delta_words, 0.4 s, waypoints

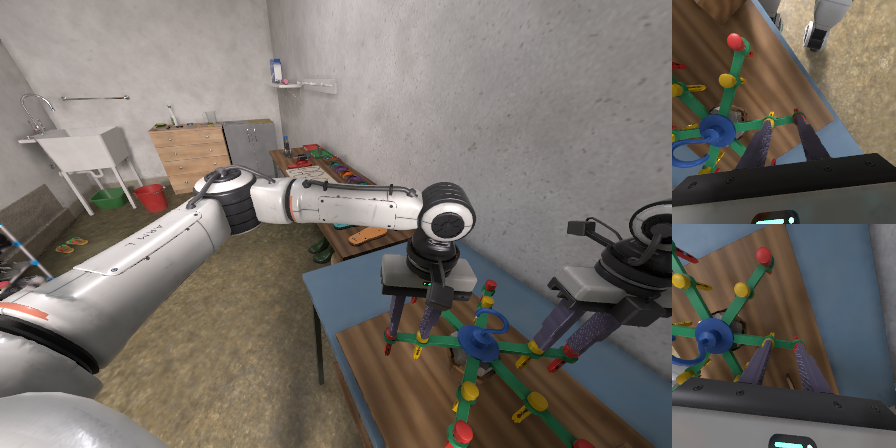R 404 399 221, 1 100 1, 99 -1 -11, 46. L 139 401 248, 1 100 0, -99 1 10, 46. Base. Camera 552, 0 55 84, 100 0 0

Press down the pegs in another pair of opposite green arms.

R right 1 down 18 tipleft 3 open 1 L down 16 away 1 tipright 2 B500500500
